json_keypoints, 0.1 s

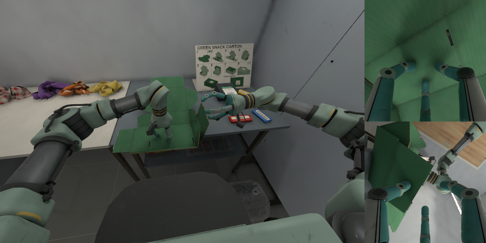R 472 -168 971, 4 98 -17, 1 17 99, 70, tips 0 -43 146, 37 22 147, -37 21 147. L 488 25 817, 0 0 -100, 1 100 0, 44, tips 0 30 146, 26 -15 146, -26 -14 146. Base. Head -8 46. Camera 103 -14 1302, 69 -9 -72, -14 -99 0
{"right": {"points": [466.7, -285.6, 991.7, 471.3, -175.2, 926.9, 472.6, -159.9, 1015.5], "thumb": [0.0, -43.0, 146.2], "index": [36.9, 21.7, 146.8], "middle": [-37.4, 21.3, 146.6]}, "left": {"points": [487.9, 25.4, 937.3, 487.8, 56.8, 817.2, 487.5, -7.2, 817.5], "thumb": [0.0, 30.4, 146.3], "index": [25.8, -15.0, 146.4], "middle": [-26.0, -14.4, 146.3]}, "base": [0.0, 0.0, 0.000], "head": [-0.138, 0.804]}

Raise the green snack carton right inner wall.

{"right": {"points": [480.6, -241.2, 978.1, 483.6, -123.2, 928.4, 483.7, -119.6, 1018.1], "thumb": [0.0, -42.4, 146.1], "middle": [-36.8, 21.0, 146.5]}, "left": {"points": [488.3, 27.6, 928.3, 488.2, 62.0, 808.4, 488.0, -6.4, 808.2], "thumb": [0.0, 32.7, 146.7], "index": [26.6, -15.2, 147.6], "middle": [-29.8, -13.8, 147.6]}, "base": [0.1, 0.1, 0.000]}
